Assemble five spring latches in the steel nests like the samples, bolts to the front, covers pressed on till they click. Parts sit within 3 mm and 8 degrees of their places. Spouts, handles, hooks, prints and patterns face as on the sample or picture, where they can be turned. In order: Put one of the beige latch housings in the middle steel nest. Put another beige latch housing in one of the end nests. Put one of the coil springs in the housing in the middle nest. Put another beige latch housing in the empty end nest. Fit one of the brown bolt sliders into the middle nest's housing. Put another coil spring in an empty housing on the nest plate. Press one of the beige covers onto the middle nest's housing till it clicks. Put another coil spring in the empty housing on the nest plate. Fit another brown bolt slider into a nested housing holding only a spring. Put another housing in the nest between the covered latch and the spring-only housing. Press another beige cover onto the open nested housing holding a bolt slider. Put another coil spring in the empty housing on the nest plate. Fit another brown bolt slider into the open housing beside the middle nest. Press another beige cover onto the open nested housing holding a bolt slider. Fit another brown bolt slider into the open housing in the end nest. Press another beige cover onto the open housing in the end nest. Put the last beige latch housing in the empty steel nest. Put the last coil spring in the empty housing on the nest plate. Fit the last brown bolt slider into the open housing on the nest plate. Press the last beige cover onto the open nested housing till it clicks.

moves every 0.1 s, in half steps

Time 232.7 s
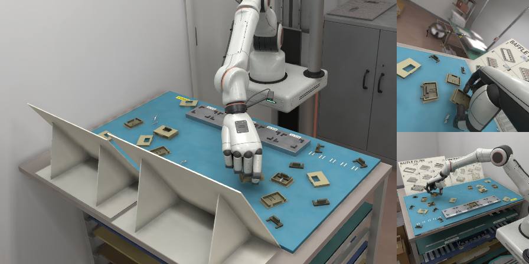C530 R526716555501600497509497400021t524537655i524597656m509564589r486559580l469559572e543615683

R541492574502532502500r499502499
R541498572502530502500
R535498563502526500500
R532500557502522500500
R529500552502520502500
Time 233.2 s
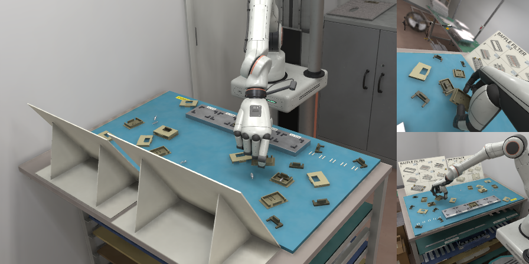C530 R536715573500600496482496402021t524537655i524597656m509564589r485561579l469559572e551601698

R529500552502520502500
R529498552504522499500
R530498554502522500500
R530500558502524502500
R538502567502528502500
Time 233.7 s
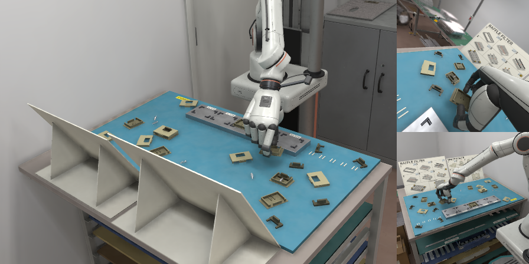C530 R544715587500600497462497407021t524537655i524597656m509564589r485561579l469559572e557595709

R543500574502532502500
R544502578502532500500
R544506580502532500500
R538506569502528500500
R524504545502518502500
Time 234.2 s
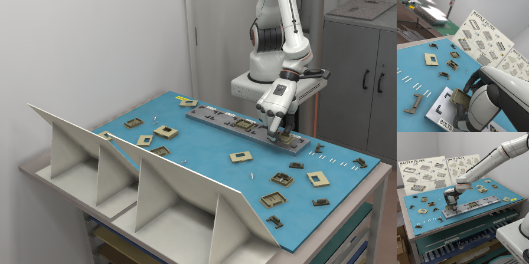C530 R555716607498600496437496422021t524537655i524597656m509564589r485561579l469559572e563591720

R510504521504510501500
R503504508504504499500
hold
hold
hold
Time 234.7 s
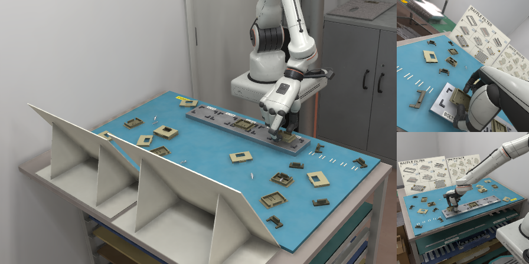C530 R557717609498600497434497425021t524537655i524597656m509564589r485561579l469559572e563591721

hold
hold
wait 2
R504500501
R508502501
R514506502500500498500
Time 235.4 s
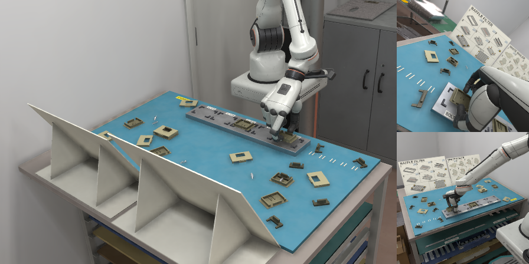C530 R558717609498600498434497425021t524537655i524597656m509564589r485561579l469559572e564591720

R517510503498500498500
R513512502498500498500
R504512501
R500510502
R498506502
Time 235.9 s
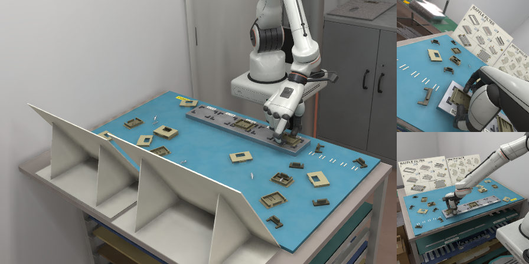C530 R560721609499600497434497425021t524537655i524596656m509564589r485561579l469559572e565591718

R498504502
R498504502
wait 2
Rt500502499i500497499
R498500502t500500501i500499500
R498498502t500499500i500501500
R500496502t500498500i500502500
